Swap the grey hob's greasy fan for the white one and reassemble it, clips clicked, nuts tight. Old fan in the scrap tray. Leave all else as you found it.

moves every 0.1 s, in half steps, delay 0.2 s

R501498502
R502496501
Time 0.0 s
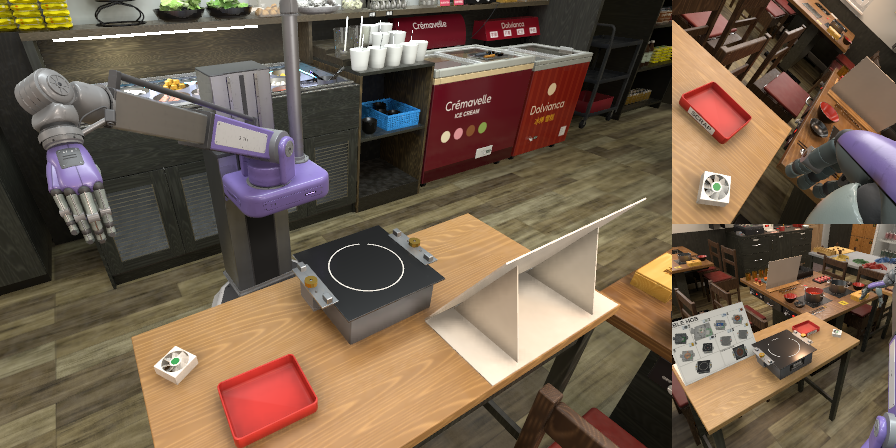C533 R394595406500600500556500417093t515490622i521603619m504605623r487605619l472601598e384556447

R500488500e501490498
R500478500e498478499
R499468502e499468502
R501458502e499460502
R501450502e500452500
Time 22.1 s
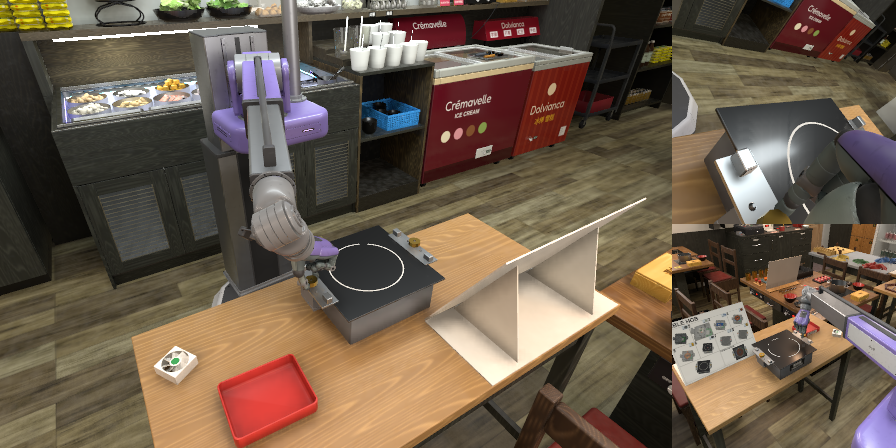C533 R486637414500600500551500586006t515528622i515566623m507532569r492528565l484531556e470584412

R497498503498610499500i500501500r500500499
R497496503498622499500t501497500i500503500r500500499
R497498503498624499500t501495500i500506500m500500504r500500503l500499503
R499498502499624498500t500495500i500505500m500501506r500500505l499500508
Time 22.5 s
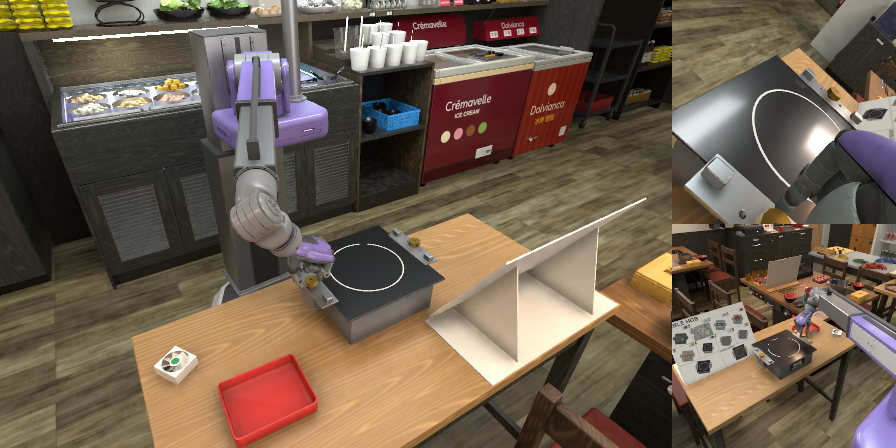C533 R486637413499600500587501549008t515527622i515568623m507532569r492528565l483531556e461584421

R499498504498624499500t500497500m499503512r500502508l499500507
R499496504498624499500t499499500m499503508r500502506l499502510
R499496504496624501500m500501504
R499496502496622501500m500501503r500501503l500502506
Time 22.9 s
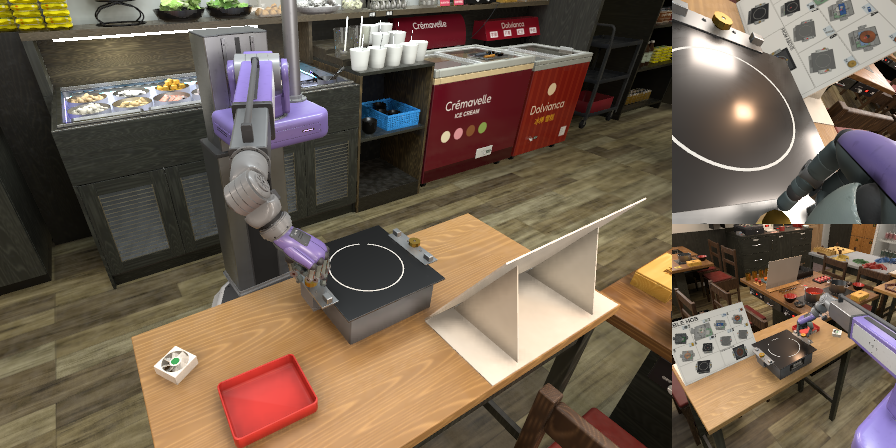C533 R486637413499600501595501469016t516522622i515573623m507533576r492528571l482530562e456583443

R499498502496620501500m500501503r499501503l500501502
R500498500496620501500m500501503l500501502
R502496501498618501500m500501503
R502496501498620501500m500501503
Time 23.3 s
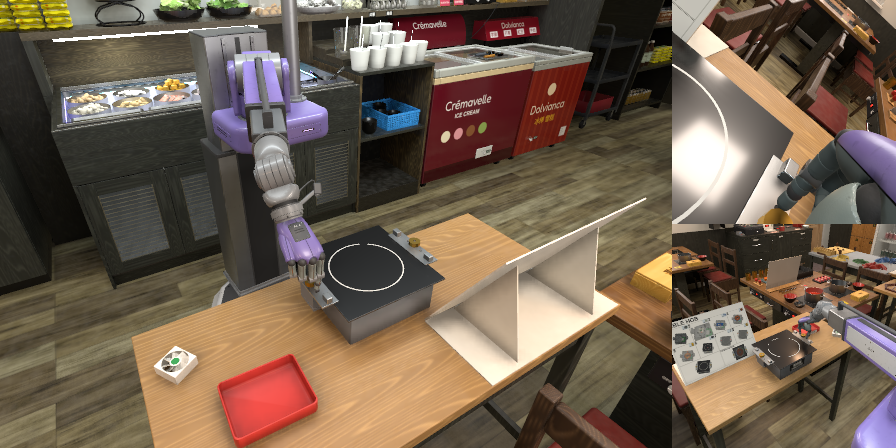C533 R486637414500600502542502409018t515521622i515573623m506535582r492531576l482532569e465583461

R500496500497622503500l501500501
R499498498499624504500m500501502
R499498498499624504500
R498498499501624504500
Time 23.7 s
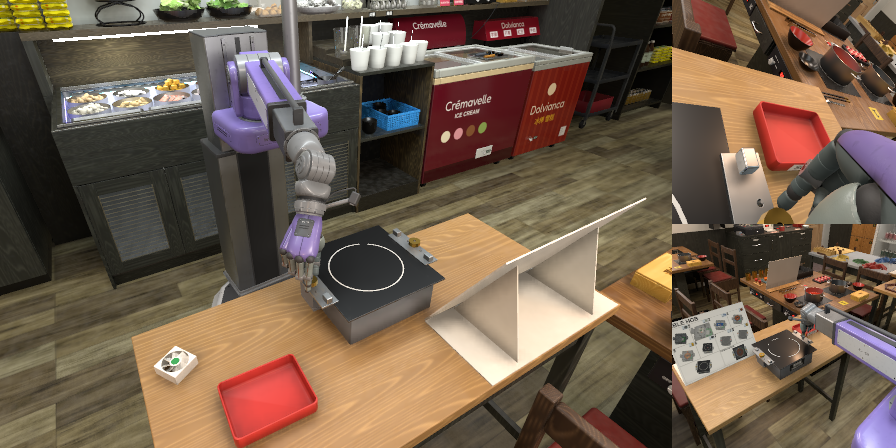C533 R486637414502600501456501410018t515521622i515573623m507536586r491531578l481532570e487583462

R500496500501626504500
R500496500501626502500
R500496500501624502500
R498496499502610501500
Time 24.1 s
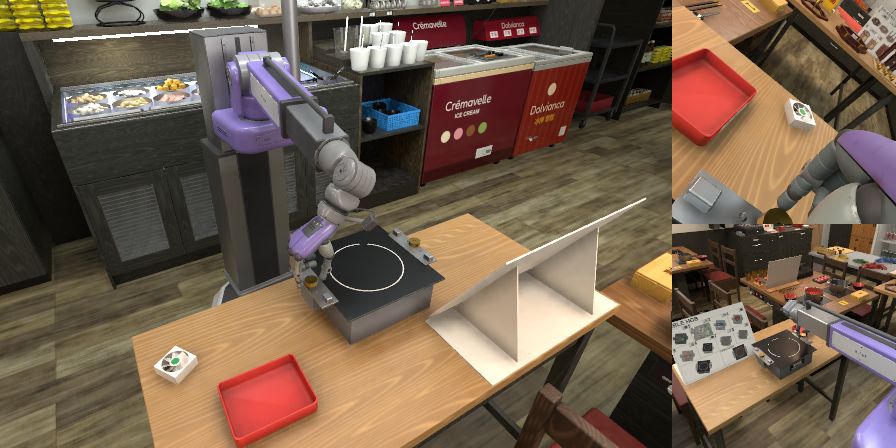C533 R486637414501600499404501472019t515521622i515573623m507537587r491531578l482532570e502584445

R498496499504590501500
R498498501504556501500
R498498501504526501500
hold
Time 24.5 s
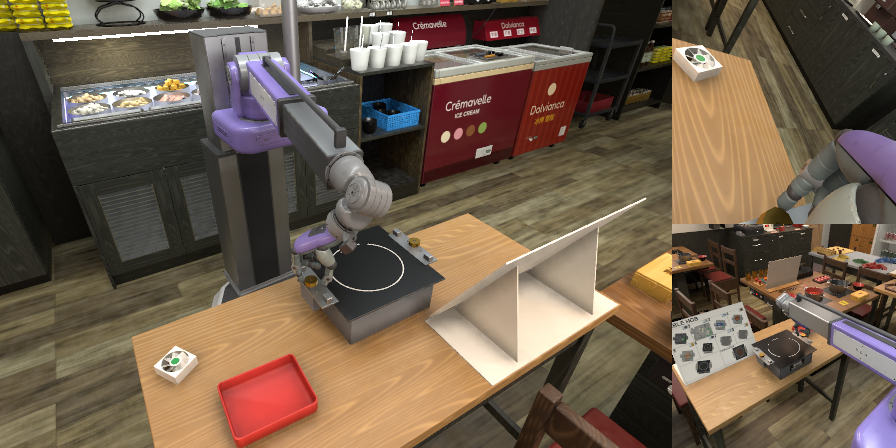C533 R487636413501600499406501534019t515521622i515573623m507537587r491531578l482532570e503583431

hold
R498498501500498500500t500501500i500501500
Rt500505500i500498500
R498498501500496500500t500505500
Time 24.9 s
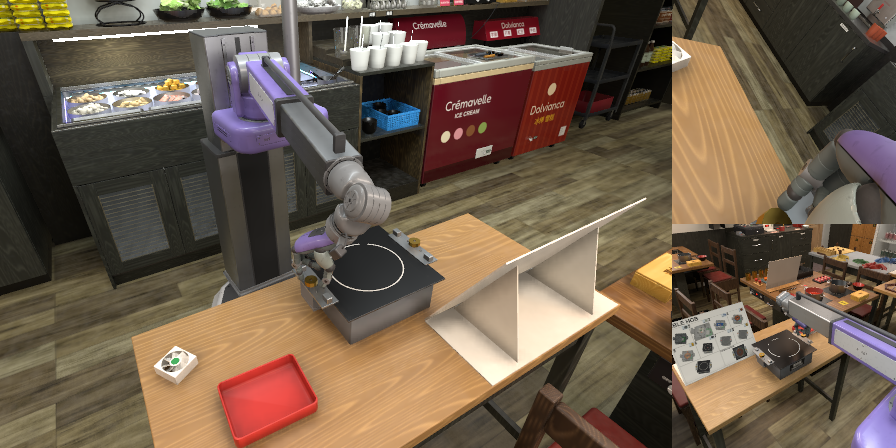C533 R486636414500600500410500544019t515521622i515573623m507537587r491531578l482532570e503584428

Rt500505500i500497500
R499498502500496500500t500504500
Rt500504500i500498500
R499498502500496500500t500504500
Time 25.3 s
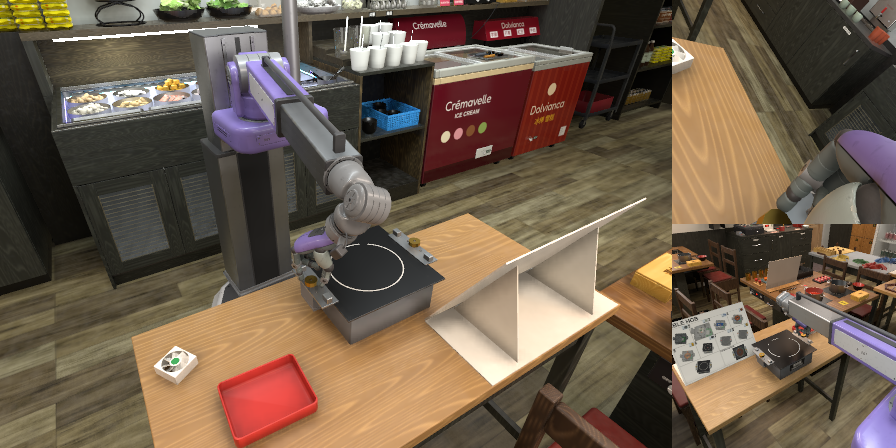C533 R486636414500600500409500542013t515526622i515572623m507537587r491531578l482532570e503584428

R498498501500492500500t500499500i500498500
R498498501500478500500
R498498501498460499500i500498500
R499498502498430499500i500497500
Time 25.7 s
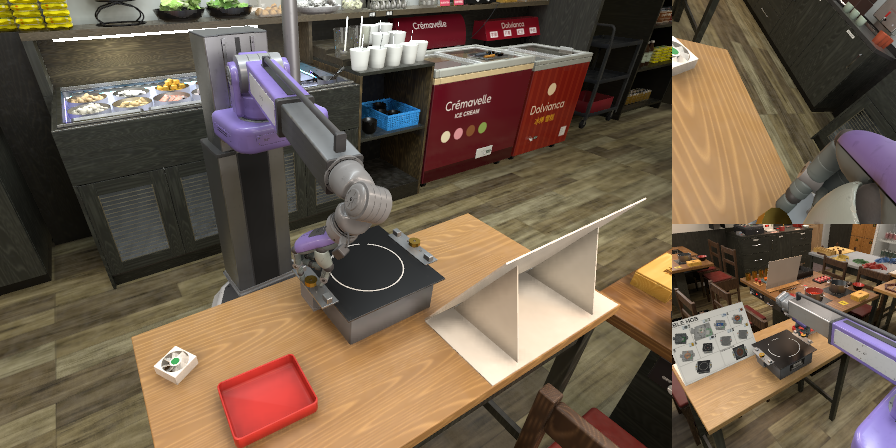C533 R486636413500600500408500540010t515528622i515570623m507537587r491531578l482532570e503584429

R498498501500406500500t500503499i500499500
R497498503500390500500t500509498i500495499m500499498r500500498l501500499
R499498502498384499500t501513496i501490498m500498496r501499496l502499496
R499496504498384499500t501514496i502487498m500498496
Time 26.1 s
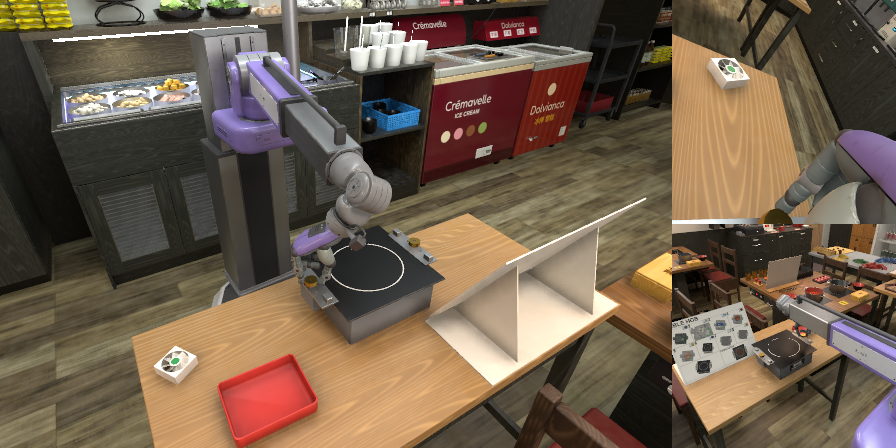C533 R486636413500600500400500500010t515528622i515568623m507537587r491531578l482532570e503584440

R498496501498384499500t500513496m500498496r500499496l502499496
R498498501498384499500m500498496r500499496l502499496
R498498501499384498500m500499496r500499496l501499496
R498498501499384498500m500499496r500499496l501499496
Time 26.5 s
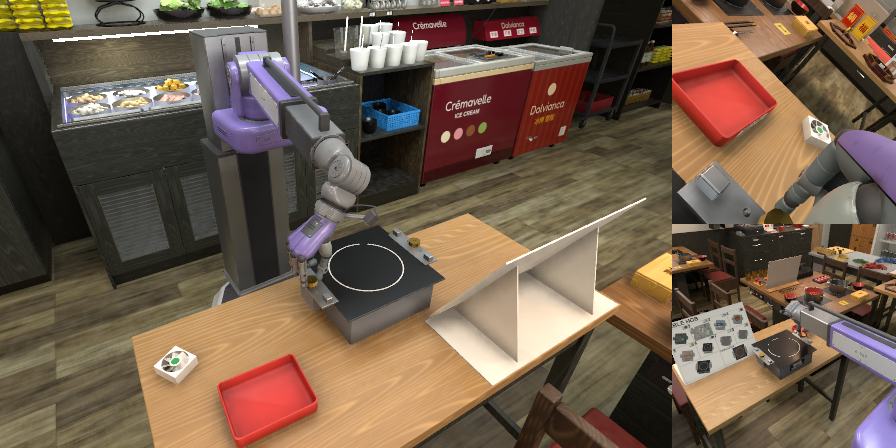C533 R486637414500600501428501430005t516531622i516567623m507535582r492530574l483531566e493583458

R498498501499384498500m500499496r500499496l501500497
R498498501497384497500m500499496r500499496l501500497
R498498501499384498500m500499496r500499496
R498498499499386496500m500499496r500499496l500501498
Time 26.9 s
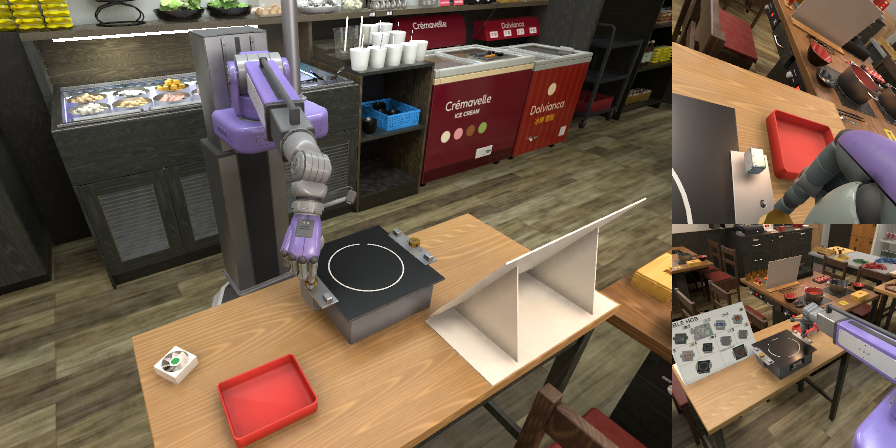C533 R486637414499600501498501400004t515530622i516566623m507533577r492529570l484530561e476583465

R498498499501386496500
R498498499501384496500m500500497r500500497l500501499
R498498499501382496500
R498498499501384496500
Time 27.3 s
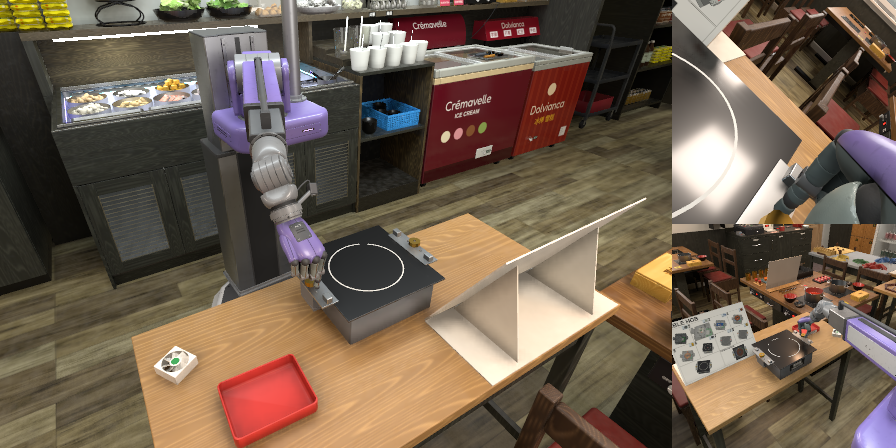C533 R486637414498600500574501433004t515530622i516566623m507532573r492528566l483531558e459583452

R498498499501384498500
R501498498502384499500
R501498498502384499500
R500498500502384499500
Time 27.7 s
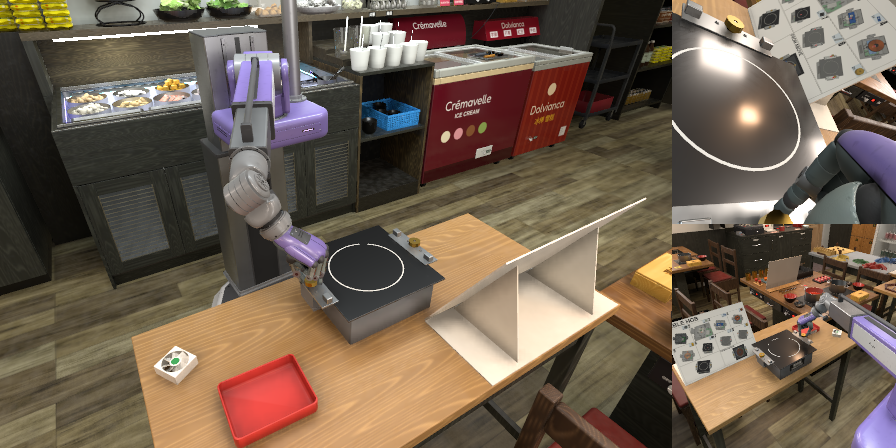C533 R486636414499600499600501504004t515530622i516566623m507532571r492528565l483531557e456583432

R500498500502386501500
R500498500504402501500
R500498500504422501500
R500498500502454501500
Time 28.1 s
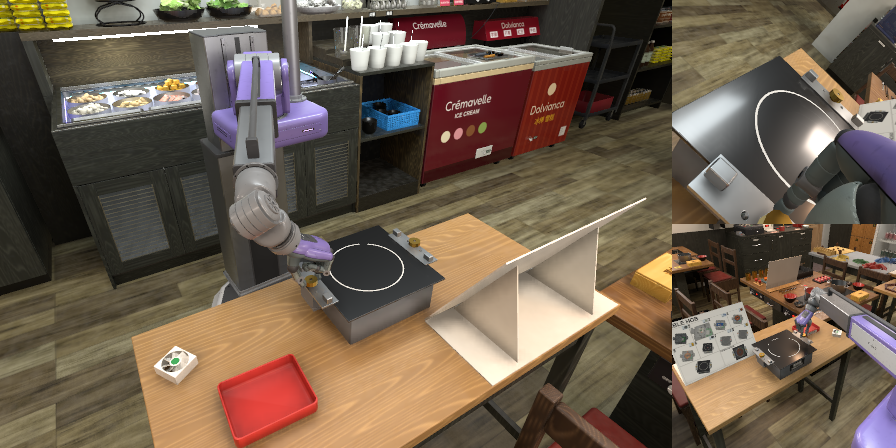C533 R486636414500600498576501565004t516530622i516566623m507532571r492528565l483531557e463584418

R500498500502480501500
hold
hold
R500498500500506500500t501511497i501493499m500500499
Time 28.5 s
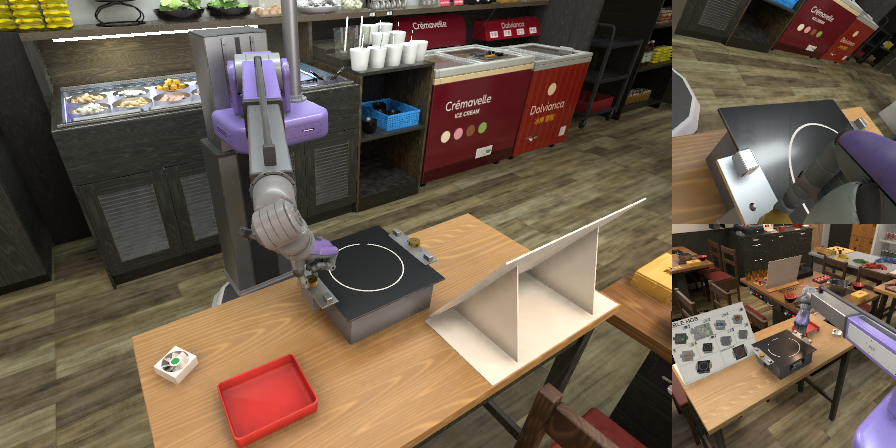C533 R486636414500600499548500588004t516530622i516566623m507532571r492528565l483531557e471584412

R500496500500514500500t500504499i500497500
R499496502500536500500t500499500i500501500m500500501r500499500
R499498502500560500500m500500501r500500501
R499498502500590500500t500499500i500501500r500501500
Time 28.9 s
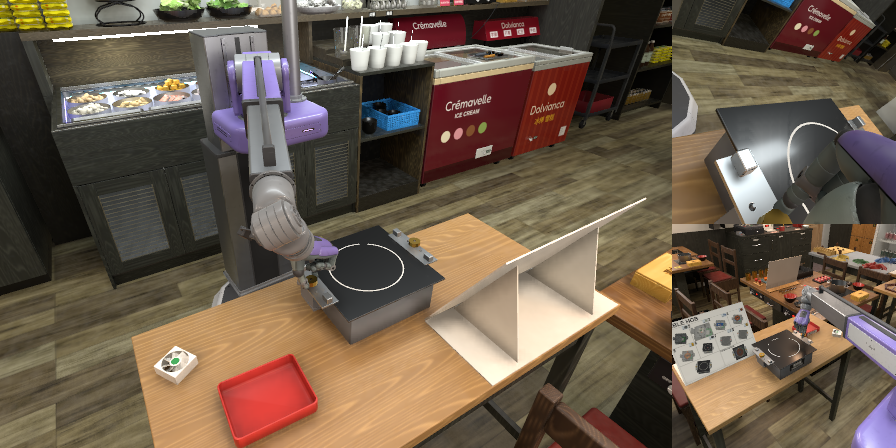C533 R486636413500600500553500585005t516529622i516566623m507532570r492528565l483531557e469584413

R498498501498610499500r500500499
R499498504498620499500t501498500i500503500r500500499
R497498503499624498500t500494499i499507500m500501503r500500503l500500503
R499498504499626498500i499506500r499501506l499500505
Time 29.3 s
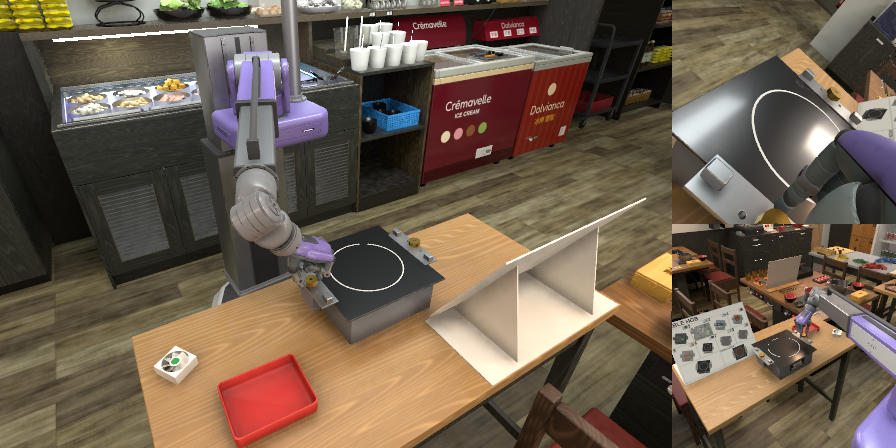C533 R486636413499600500587501549008t515527622i516568623m507532571r493528566l483531557e461583421

R498498501498624499500t499496500i499503500m500502510l500499507
R499496502498624499500m500501506r499503506l499501508
R499496502498624501500r500502505
R499496504496624501500t500501500m500501503r500502504l500501503
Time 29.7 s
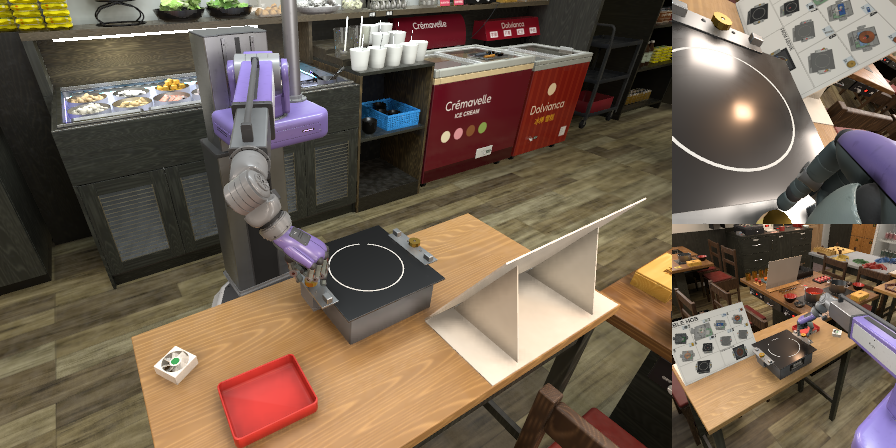C533 R486637413499600501595501469017t515521622i515574623m507533576r492529571l483531562e456583443

R499498502496620501500r500501503l500501502
R501498502496618501500m500501503l500501504
R502498501498616501500m499501503
R500496500497620503500m499501503
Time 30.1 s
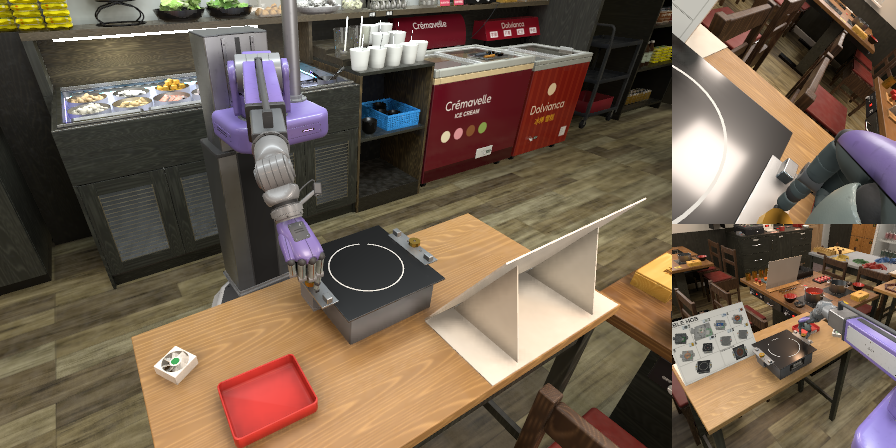C533 R486636414500600502542501409018t515522622i515574623m507535582r492531576l482532567e465583461

R500496500499624504500m500501503
R498496499499624504500m500501503
R499496498499624504500
R499496498499624504500
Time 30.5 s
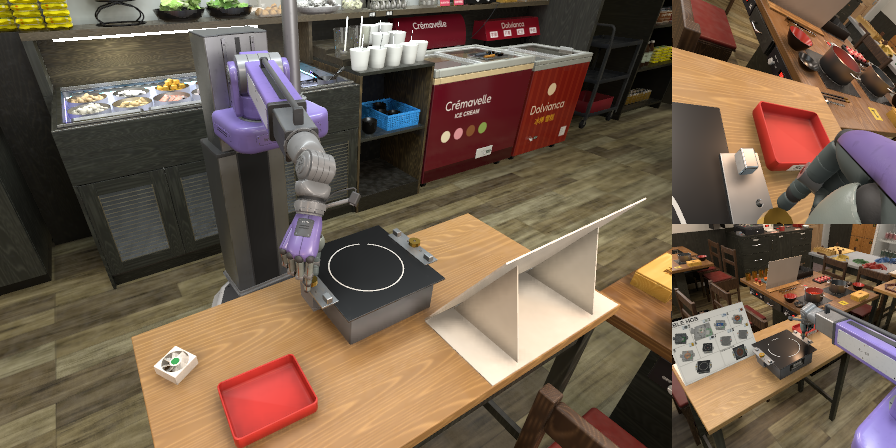C533 R486636414501600501465502406018t515522622i515574623m506536585r492532578l482532570e483583464

R500496500501626504500
R499498502501624502500
R500498500501624502500
R498498499501608502500
